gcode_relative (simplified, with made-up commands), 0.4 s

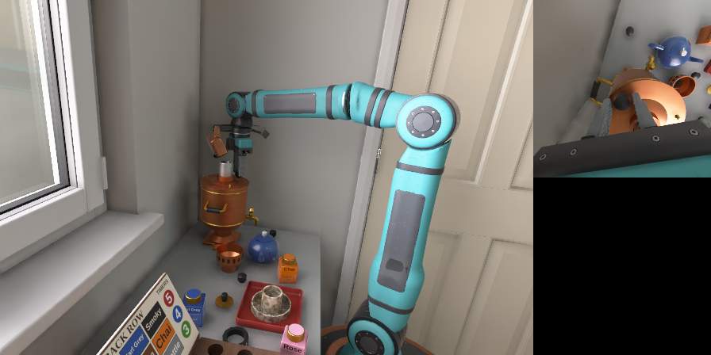R 605 1 244, 0 -1 -100, -87 49 0, 35. Camera -66 806 558, 54 -79 -30, -81 -58 8

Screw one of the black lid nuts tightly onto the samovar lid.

G91 G1 X0.0 Y-0.3 Z0.5 A0.2 B0.3 C36.5 S34.6
